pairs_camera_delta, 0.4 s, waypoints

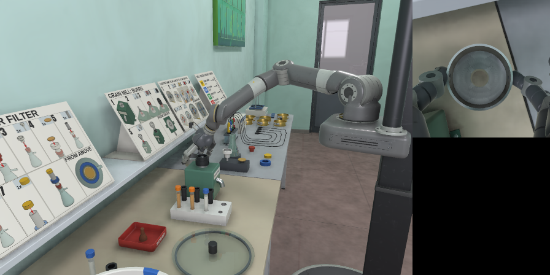R -68 96 1460, -45 72 54, 57 -23 79, 82, tips 0 -56 176, 30 100 175, 0 49 178, -30 101 174. Camera 1397, -2 -96 -28

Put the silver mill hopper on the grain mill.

position x=+9 y=-64 z=-58 rotation rx=+0.1 ry=-1.8 rz=-1.0 grip=-14 thumb thumb_x=+0 thumb_y=+17 thumb_z=-1 index index_x=+0 index_y=+0 index_z=+0 middle middle_x=+0 middle_y=-25 middle_z=-4 ring ring_x=+0 ring_y=-4 ring_z=+2
